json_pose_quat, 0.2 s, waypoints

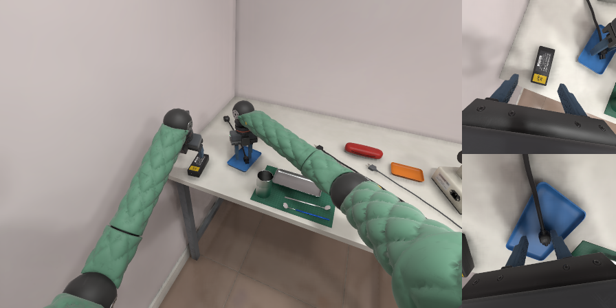R 921 -322 829, -14 1 -99, -11 -99 0, 46. L 891 -92 931, 39 -16 -91, -53 -85 -8, 80. Camera 149 -29 1540, 73 -22 -65, -29 -96 0
{"right": {"position": [0.921, -0.322, 0.829], "rotation": [0.003, -0.996, 0.054, 0.072], "gripper": 0.046}, "left": {"position": [0.891, -0.092, 0.931], "rotation": [0.021, 0.937, -0.275, 0.212], "gripper": 0.080}}

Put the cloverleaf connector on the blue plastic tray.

{"right": {"position": [0.920, -0.323, 0.860], "rotation": [0.000, -0.998, 0.054, 0.014]}}
